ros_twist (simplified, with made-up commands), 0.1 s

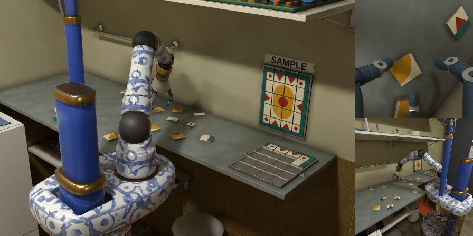R 513 413 45, 10 36 -93, 94 28 21, 73, tips 0 -45 146, 39 22 147, -38 22 146. Base. Camera -816 -1154 838, 63 67 -39, 73 -68 1

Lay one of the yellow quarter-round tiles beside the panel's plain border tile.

twist: {linear: {x: -0.002, y: -0.003, z: 0.005}, angular: {x: -0.37, y: -0.17, z: 0.84}}
gripper: {position: 0.074}
thumb: {thumb_x: 0.000, thumb_y: 0.000, thumb_z: 0.000}
index: {index_x: 0.000, index_y: 0.000, index_z: 0.000}
middle: {middle_x: 0.000, middle_y: 0.000, middle_z: 0.000}
cmd_vel: {linear: {x: 0.000, y: 0.000}, angular: {z: 0.00}}
